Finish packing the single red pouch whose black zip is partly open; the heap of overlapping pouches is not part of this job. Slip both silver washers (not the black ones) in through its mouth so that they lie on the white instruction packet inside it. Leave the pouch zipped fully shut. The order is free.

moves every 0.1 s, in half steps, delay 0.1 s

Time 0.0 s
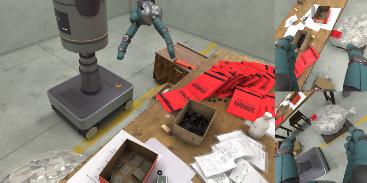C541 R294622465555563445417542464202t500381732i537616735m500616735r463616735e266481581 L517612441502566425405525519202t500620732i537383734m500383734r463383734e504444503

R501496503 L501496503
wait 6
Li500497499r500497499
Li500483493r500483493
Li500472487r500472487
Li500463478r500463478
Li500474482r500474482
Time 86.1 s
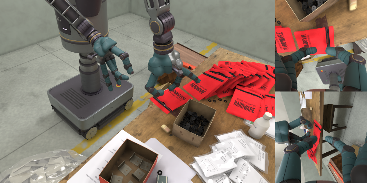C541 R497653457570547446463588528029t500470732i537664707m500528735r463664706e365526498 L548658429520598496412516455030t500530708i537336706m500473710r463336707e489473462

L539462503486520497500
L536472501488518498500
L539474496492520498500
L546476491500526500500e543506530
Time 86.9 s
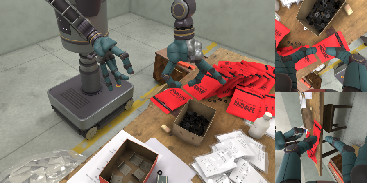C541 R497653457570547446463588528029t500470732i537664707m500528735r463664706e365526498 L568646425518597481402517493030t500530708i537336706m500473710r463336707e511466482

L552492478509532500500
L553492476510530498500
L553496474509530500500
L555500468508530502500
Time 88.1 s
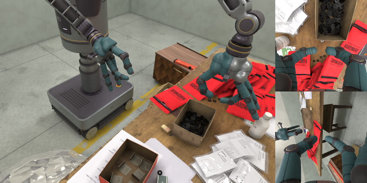C541 R497653457570547446463588529029t500470732i537664707m500528735r463664706e365526498 L599649408495600494413499550030t500530708i537336706m500473710r463336707e533505480

hold
hold
L499496502
L497496501
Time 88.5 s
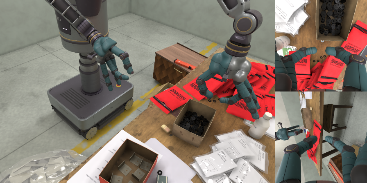C541 R497653457570547446463588528029t500470732i537664707m500528735r463664706e365526498 L599649408497600493413501549030t500530708i537336706m500473710r463336707e532503480

L497496501
hold
hold
L498514508497504501500
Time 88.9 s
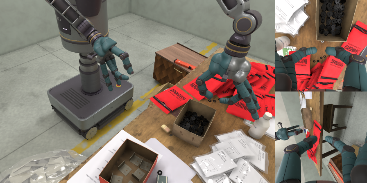C541 R497653457570547446463588528029t500470732i537664707m500528735r463664706e365526498 L599649407497600493413501549030t500530708i537336706m500473710r463336707e532503480

L497532514497508501500
L497548514
L498552508498502499500
L499556506
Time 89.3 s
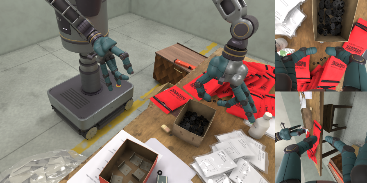C541 R497653457570547446463588528029t500470731i537664707m500528735r463664706e365526498 L598656409496600492415501552030t500530708i537336706m500473710r463336707e534507481

L499556506
L499552506
L498544504
L499530502
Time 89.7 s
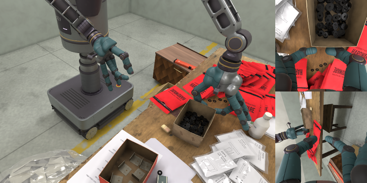C541 R497653457570547446463588528029t500470731i537664707m500528735r463664706e365526498 L598669409496600492415501553030t500530708i537336706m500473710r463336707e535517479

L499518502
L498512504
L498512504
L499506502
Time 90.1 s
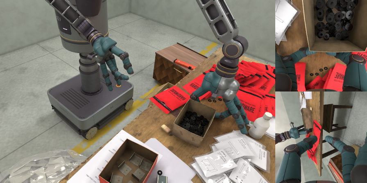C541 R497653457570547446463588528029t500470732i537664707m500528735r463664706e365526498 L598675409496600491415502553030t500530708i537335706m500473710r463336707e535521479

hold
hold
Lt500499501m500500501
Lt500495501m500504501
hold
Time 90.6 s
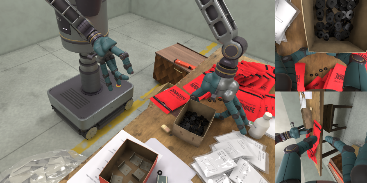C541 R497653457570547446463588528029t500470732i537664707m500528735r463664706e365526498 L598675409496600491415502553028t500530707i537336706m500473710r463336707e535522479

L498504504m500504501
Lt500497501m500504501
Lm500504501
Lt500497501m500504501
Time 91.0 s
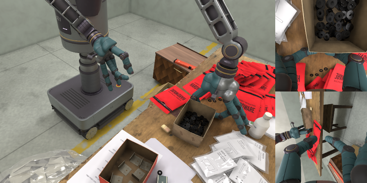C541 R497653457570547446463588528029t500470731i537664707m500528735r463664706e365526498 L598675409497600491415502553019t500525707i537336706m500478710r463336707e535522479

Lt500497501m500505501
Lt500497501
Lt500497500m500505500
Lt500501500m500501499
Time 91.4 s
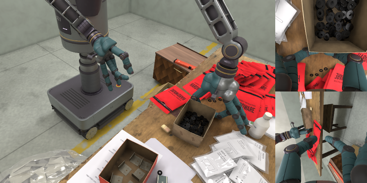C541 R497653457570547446463588528029t500470732i537664707m500528735r463664706e365526498 L598675409497600491415502553011t500522708i537336706m500483711r463336707e535522479

Lt500499499i500506505m500504498r500506505
Lt500498499i500510508m500505498r500510508
Li500510508r500510508
Li500510508r500510508
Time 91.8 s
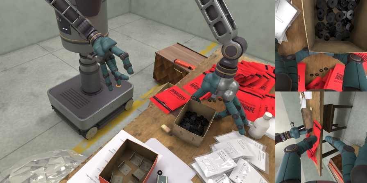C541 R497653457570547446463588528029t500470732i537664707m500528735r463664706e365526498 L599675409497600491415502553010t500522707i537343712m500484710r463339709e535522479

Li500510507r500510508
Li500511507r500510508
Li500511507r500510508
L494500506i500510506r500510508
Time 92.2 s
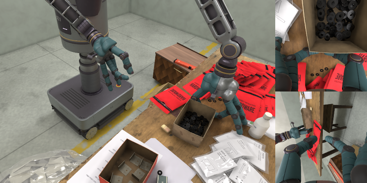C541 R497653457570547446463588528029t500470732i537664707m500528735r463664706e365526498 L599675409499599490415504553010t500522707i537352718m500484710r463344714e535520479

L494492508i500509506r500510507
L494478506i500509505r500510507
L497458505503498506500i500508505r500510506
L498434504503496504500t500497499i500507504r500510506
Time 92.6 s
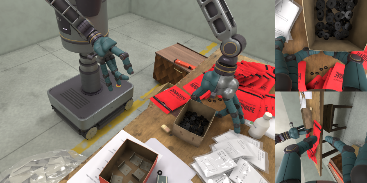C541 R497653457570547446463588528029t500470731i537664707m500528735r463664706e365526498 L598672409498600490415503553010t500522708i537361724m500484710r463355721e535518479

L499410502501494503500i500506504r500508505e496458507
L494402503501488503500r500508504e494448511
L482416513499478502500
L470440518495466502500
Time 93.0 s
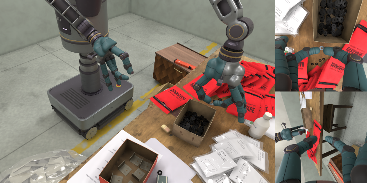C541 R497653457570547446463588528029t500470731i537664707m500528735r463664706e365526498 L597655409498599490411503546010t500522708i537368728m500484710r463366728e533504481

L465464520491454500500m500505498r500502501
L461478522491448500500
L455486524490448502500
L454486523490448502500
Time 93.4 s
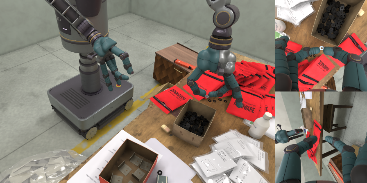C541 R497653457570547446463588528029t500470731i537664707m500528735r463664706e365527498 L589648413505598483401507511010t500522708i537368729m500484711r463368729e527486484

L455486526491448500500
L452486522491450500500
L453488520491448500500
L454492518491448500500
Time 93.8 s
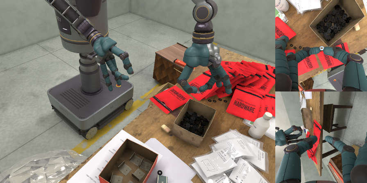C541 R497653457570547446463588528029t500470732i537664707m500528735r463664706e365527498 L580646418514597478405507470010t500522708i537368729m500484711r463369729e519474483

L453494516495448502500
L455498512498450508500
L460500508505452516500
L462504507510454524500
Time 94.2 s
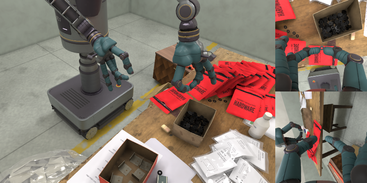C541 R497653457570547446463588528029t500470731i537664707m500528735r463664706e365527498 L570646421519596481425501434010t500522708i537368729m500484711r463369729e508468478

L461506502512454524500
L461508502510454524500
L458508502510452524500
L460510503510452524500
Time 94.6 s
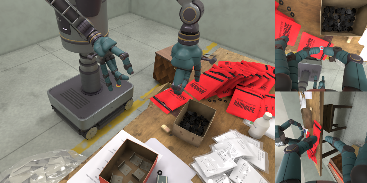C541 R497653457570547446463588529029t500470732i537664707m500528735r463664706e365526498 L561648422506600492456495411010t500522708i537368729m500484711r463369729e499472468

L461510504507454524500
L461512504507454524500
L466512504507454524500
L469516504507454524500
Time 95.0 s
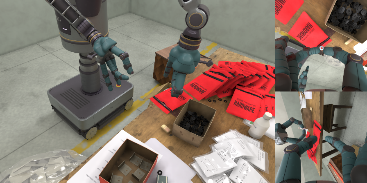C541 R497653457570547446463588528029t500470732i537664707m500528735r463664706e365526498 L551651422489599498493497400010t500522708i537368729m500484711r463369729e498479463

L472522505505454525500e538544500
L474528506498456529500e552544512
L480538508490456531500
L481546506486458531500
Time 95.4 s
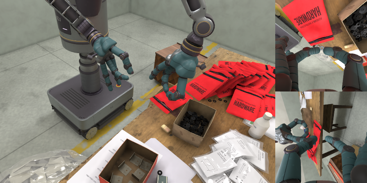C541 R497653457570547446463588528029t500470732i537664707m500528735r463664706e365526498 L545657422471596493529502404010t500522708i537368729m500484711r463369729e504487462

L486548506482458529500
L491542504482462525500
L496530507485472519500
L497516505490484510500
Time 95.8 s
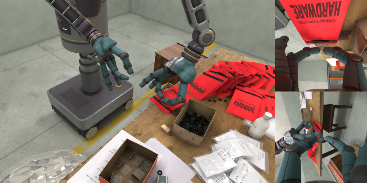C541 R497653457570547446463588528029t500470732i537664707m500528735r463664706e365526498 L541667422458587473556502417010t500522708i537368729m500484711r463369729e518498468

L498504504495494504500
L499498502
hold
hold
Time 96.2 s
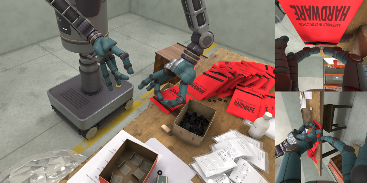C541 R497653457570547446463588528029t500470732i537664707m500528735r463664706e365526498 L541669422456584469560502420010t500522708i537368729m500484711r463369729e523501471

L500496504
hold
L500496504
L500496504
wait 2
L502504501499502502500
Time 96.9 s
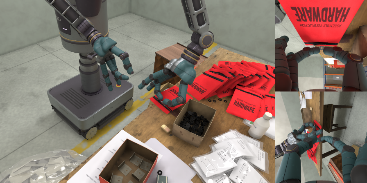C541 R497653457570547446463588528029t500470732i537664707m500528735r463664706e365526498 L541669422456584469560502420010t500522708i537368729m500484711r463369729e523501471

L505512498499504502500
L507514499
L506508501498502499500
L502502505
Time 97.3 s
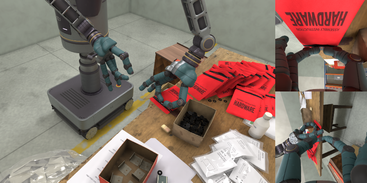C541 R497653457570547446463588529029t500470731i537664707m500528735r463664706e365526498 L542672422454584470558502419010t500522708i537368729m500484711r463369729e524505471

hold
hold
hold
hold
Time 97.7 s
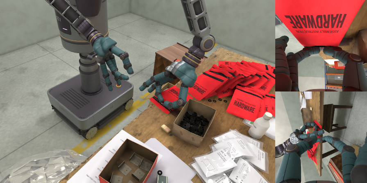C541 R497653457570547446463588528029t500470732i537664707m500528735r463664706e365526498 L542672422455584470558501418010t500522708i537368729m500484711r463369729e524505471

hold
L500496500
hold
hold
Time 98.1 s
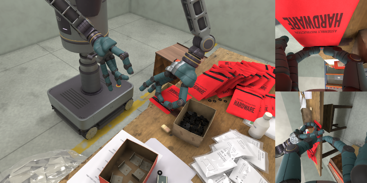C541 R497653457570547446463588528029t500470732i537664707m500528735r463664706e365526498 L542672422455584470558501418010t500522708i537368729m500484711r463369729e524505471

hold
hold
Li500499499r500498499
Lt500499499i500488493m500501499r500487493
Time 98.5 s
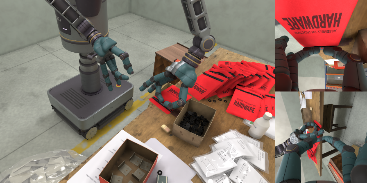C541 R497653457570547446463588528029t500470731i537664707m500528735r463664706e365526498 L542672422455584470558501418010t500522708i537368729m500484711r463369729e524505471

Lt500501500i500475484m500496500r500475484
Lt500502500i500475483m500494500r500471480
Lt500503500i500480485m500493500
Lt500502500m500496500
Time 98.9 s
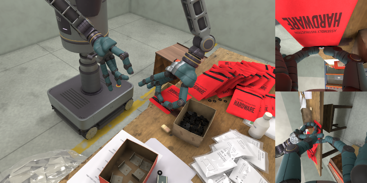C541 R497653457570547446463588528029t500470732i537664707m500528735r463664706e365526498 L542672422455584470558501418015t500523708i537344713m500480710r463341711e524505471

hold
hold
hold
hold
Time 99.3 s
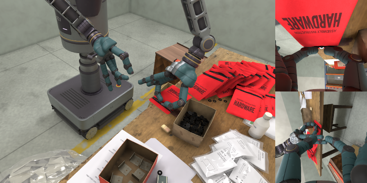C541 R497653457570547446463588528029t500470732i537664707m500528735r463664706e365526498 L542672422455584470558501418019t500524708i537336707m500478710r463336707e524505471

hold
L499492502
L499486502
L499480502
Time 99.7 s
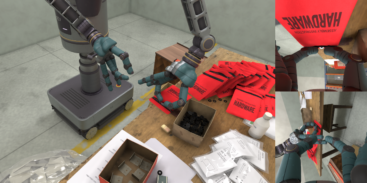C541 R497653457570547446463588528029t500470732i537664707m500528735r463664706e365526498 L542672422455584469558501418019t500524708i537336707m500478710r463336707e524505471

L497478501
L497474501
L497476501
hold
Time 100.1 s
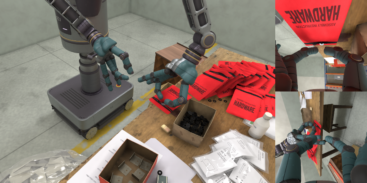C541 R497653457570547446463588528029t500470732i537664707m500528735r463664706e365527498 L542667421455584469558501418019t500524708i537336707m500478710r463336707e523502471

L499494502
hold
hold
hold
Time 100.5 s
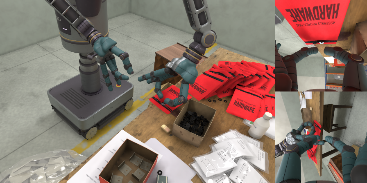C541 R497653457570547446463588528029t500470732i537664707m500528735r463664706e365527498 L542667421455584470558501418019t500524708i537336707m500478710r463336707e523500471

hold
hold
hold
hold
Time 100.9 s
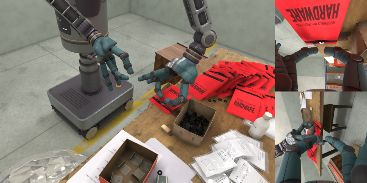C541 R497653457570547446463588528029t500470732i537664707m500528735r463664706e365526498 L542667421455584470558501418019t500524708i537336707m500478710r463336707e523501471

hold
hold
hold
hold
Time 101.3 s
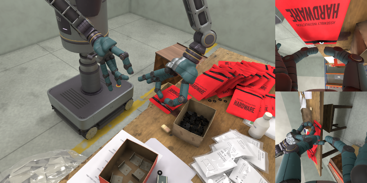C541 R497653457570547446463588528029t500470731i537664707m500528735r463664706e365526498 L542667421455584470558501418019t500524708i537336707m500478710r463336707e523501471

hold
hold
hold
hold
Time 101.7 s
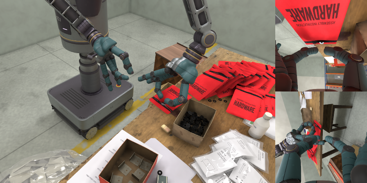C541 R497653457570547446463588528029t500470731i537664707m500528735r463664706e365526498 L542667421455584470558501418019t500524708i537336707m500478710r463336707e523501471

L498494504502510496500
L496494503503522490500
L495492502506534485500
L494490503508544481500
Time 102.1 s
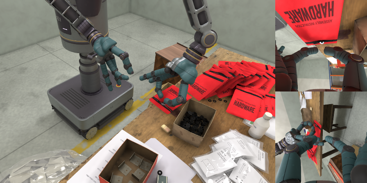C541 R497653457570547446463588528029t500470732i537664707m500528735r463664706e365526498 L542666422456586476548500412019t500524708i537336707m500478710r463336707e521500470

L494488503509548480500
L491490504508548477500
L491492504508550477500
L490492506510550478500
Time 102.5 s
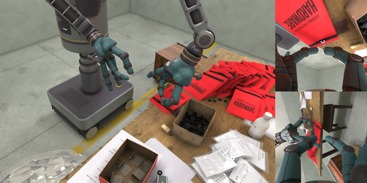C541 R497653457570547446463588528029t500470732i537664707m500528735r463664706e365526498 L540665423464593495514500401019t500524708i537336707m500478710r463336707e511497463

L490496506507550479500
L492498507502550479500
L493500510500550479500
L490500510497550480500
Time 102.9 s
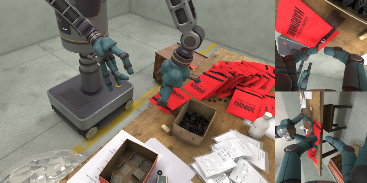C541 R497653457570547446463588528029t500470731i537664707m500528735r463664706e365527498 L539666425480598508475503403019t500525708i537336707m500478710r463336707e500493457

L490502510496550482500
L490504510495548484500
L492504511495548484500
L493504510495544484500
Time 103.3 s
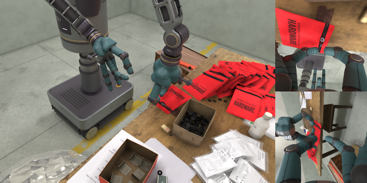C541 R497653457570547446463588528029t500470732i537664707m500528735r463664706e365527498 L538668426496600509441505419019t500525708i537336707m500478710r463336707e493487456

L493502510498534487500
L494500506498522492500
L500498504500510496500
L500496504
